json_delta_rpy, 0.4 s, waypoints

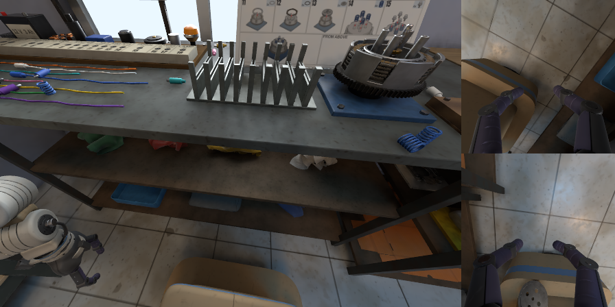R 120 -469 313, 0 0 -100, -100 -9 0, 50, tips 0 -34 146, 0 33 147. L 177 400 417, -11 0 -99, 86 51 -9, 50, tips 0 34 146, 0 -33 147. Base. Head 8 49. Camera 183 11 962, 64 9 -76, 14 -99 0

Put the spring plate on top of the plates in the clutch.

{"right": {"position": {"x": -8.7, "y": 12.6, "z": -5.3}, "rotation": {"roll": 4.6, "pitch": -3.2, "yaw": -2.6}, "grip": 0.32, "thumb": {"thumb_x": 0.0, "thumb_y": 5.0, "thumb_z": 0.0}, "index": {"index_x": 0.0, "index_y": -5.0, "index_z": 0.0}}, "left": {"position": {"x": 0.0, "y": 0.0, "z": -0.9}, "rotation": {"roll": 0.0, "pitch": 0.1, "yaw": 0.0}, "thumb": {"thumb_x": 0.0, "thumb_y": 0.4, "thumb_z": 0.1}, "index": {"index_x": 0.0, "index_y": -0.3, "index_z": 0.0}}}
